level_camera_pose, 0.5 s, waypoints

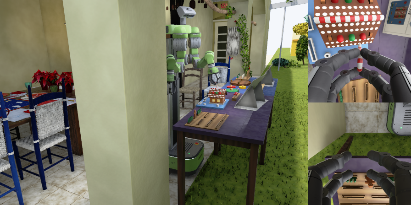R 117 434 1808, 0 100 -1, 46 1 89, 25, tips 18 -20 147, 18 21 147, -18 20 147, -18 -20 146. L 544 426 2073, 24 97 -8, 82 -25 -52, 0, tips 19 8 147, 18 -7 146, -18 -6 145, -18 6 145. Base. Camera 1447, -1 27 96, 100 4 0
R529608702500600499546501589025t500500500i500500500m500500500r500500500 L636607768524597492582475448000t500500500i500500500m500500500r500500500 B500500500

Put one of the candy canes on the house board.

R529608702500600499546501589024t500500499 L612627765502600500588498453000t499490496i500514493m500509496r500491496
